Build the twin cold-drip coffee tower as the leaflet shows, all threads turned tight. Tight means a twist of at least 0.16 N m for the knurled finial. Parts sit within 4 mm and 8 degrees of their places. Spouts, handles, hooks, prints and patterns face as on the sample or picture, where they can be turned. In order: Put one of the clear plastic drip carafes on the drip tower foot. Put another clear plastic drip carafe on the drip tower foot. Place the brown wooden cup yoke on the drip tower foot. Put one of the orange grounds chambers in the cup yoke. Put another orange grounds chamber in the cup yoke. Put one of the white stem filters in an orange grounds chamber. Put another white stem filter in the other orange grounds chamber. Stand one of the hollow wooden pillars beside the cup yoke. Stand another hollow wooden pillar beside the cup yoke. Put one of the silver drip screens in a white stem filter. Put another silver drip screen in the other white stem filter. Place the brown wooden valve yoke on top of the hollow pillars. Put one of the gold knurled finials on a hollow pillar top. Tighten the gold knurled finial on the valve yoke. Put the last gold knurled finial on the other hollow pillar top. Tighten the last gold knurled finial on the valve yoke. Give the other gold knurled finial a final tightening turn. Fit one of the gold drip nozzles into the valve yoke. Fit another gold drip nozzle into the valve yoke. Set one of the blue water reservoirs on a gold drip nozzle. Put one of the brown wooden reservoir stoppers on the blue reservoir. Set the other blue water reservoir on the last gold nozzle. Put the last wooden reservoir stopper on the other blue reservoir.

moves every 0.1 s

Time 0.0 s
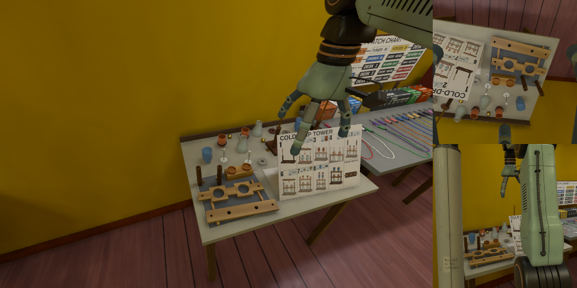C540 R554559333500600499400500510142t500418647i571541647m429541647e556513248 E505540

hold
R500498500
R500492500e500492500
R500484500e500484499
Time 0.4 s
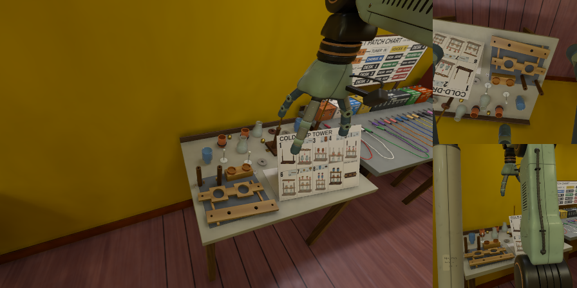C540 R554558334500600499400500510142t500418647i571541647m429541647e556514249 E505540

R500478500e500479500
R500475500e500480501
R500475500e500480501
R500477501e500480501
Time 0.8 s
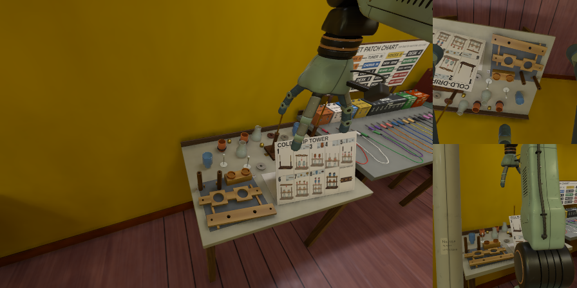C540 R554556334500600499400500510142t500418647i571541647m429541647e556514250 E505540

R500478501e500480500
R500480500e500479499
R500480500500500500500e500479499
R500479500e500478499
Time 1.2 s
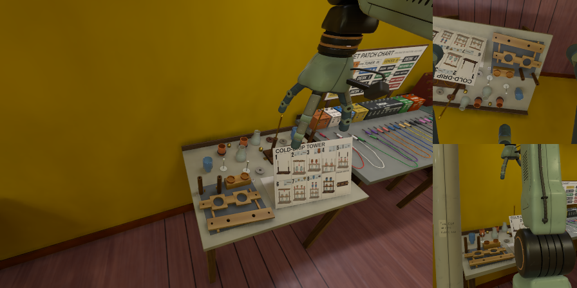C540 R554556335500600500400500510142t500418647i571541647m429541647e556514250 E505540

R500481500e500477499
R500486500e500476498
Re500482498
hold
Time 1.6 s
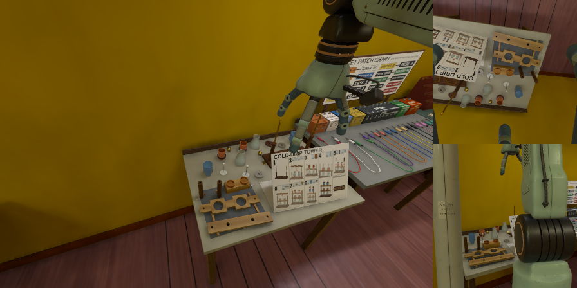C540 R554559335499600499400500510142t500418647i571541647m429541647e556512250 E505540

hold
hold
hold
hold
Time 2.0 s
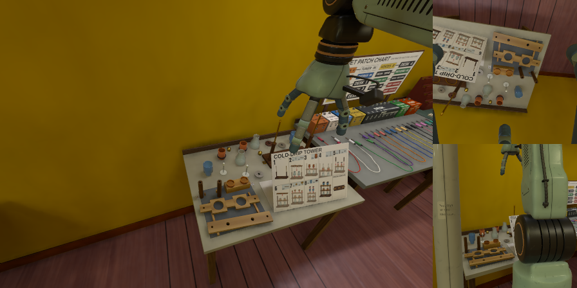C540 R554559335499600500400500510142t500418647i571541647m429541647e556512250 E505540

B501499501
B504496503
B509492505
B514488507
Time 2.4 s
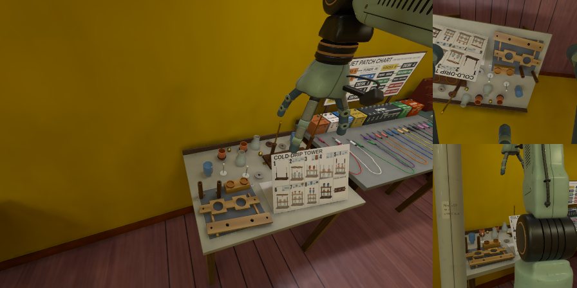C540 R555559335500600500400500510142t500418647i571541647m429541647e555512250 E505540

B518485510
B522481513
B526478514
B529475516
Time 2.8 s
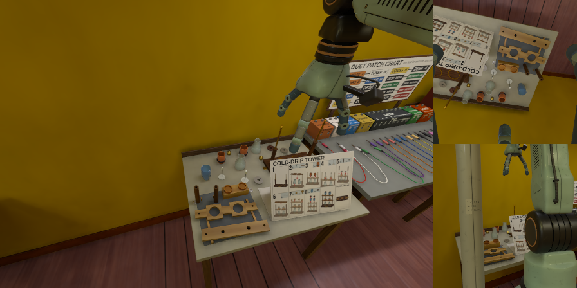C540 R555559335500600500400500510142t500418647i571541647m429541647e556512250 E505540

B532473518
B535471520
B537468521
R501500501 B539466522
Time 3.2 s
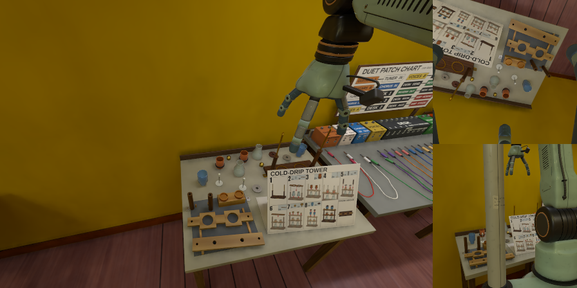C540 R554559335500600500400500510142t500418647i571541647m429541647e556512250 E505540

B542465524
B543464524
B544463525
B544463525
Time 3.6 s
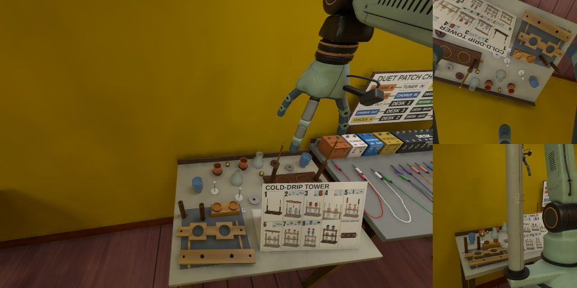C540 R555559335500600500400500510142t500418647i571541647m429541647e553512248 E505540

B544463525
B543464524
B542465524
B540466523
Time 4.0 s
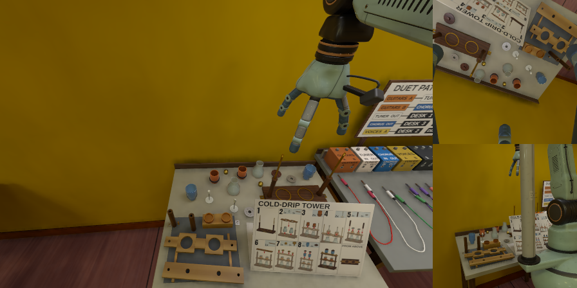C540 R555559335500600500400500510142t500418647i571541647m429541647e554512248 E505540

B538468521
B536470520
B533472519
B530474517
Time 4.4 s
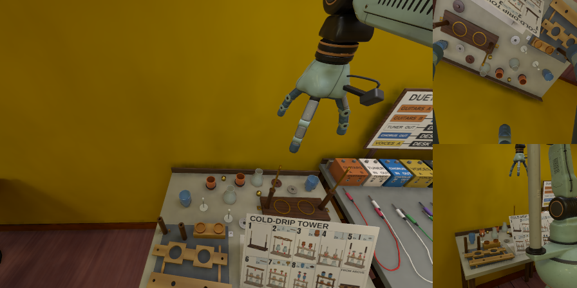C540 R555559335500600500400500510142t500418647i571541647m429541647e554512248 E505540

B526477515
B522480513
B518484510
B515488508
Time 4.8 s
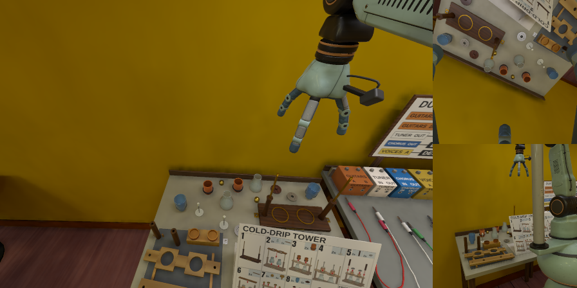C540 R554559335499600500400499510142t500418647i571541647m429541647e555512250 E505540

B510492506
B506495504
hold
hold
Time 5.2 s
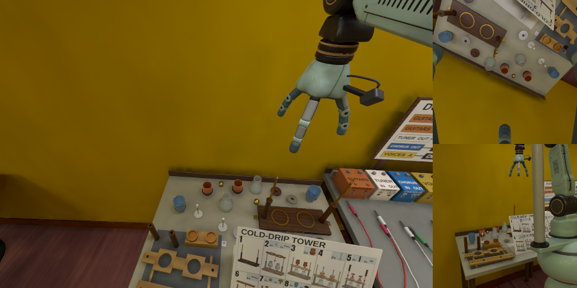C540 R555559335499600500400499510142t500418647i571541647m429541647e556512250 E505540

hold
hold
hold
hold
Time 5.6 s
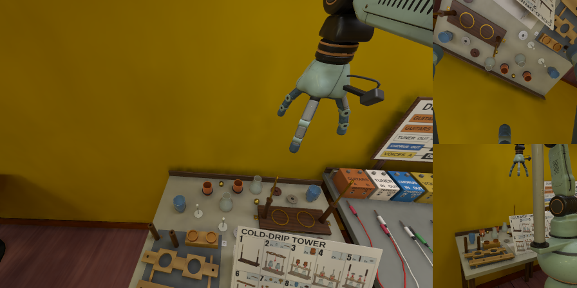C540 R555559335499600500400500510142t500418647i571541647m429541647e556512250 E505540

E501512
E502532
E503549
E503547
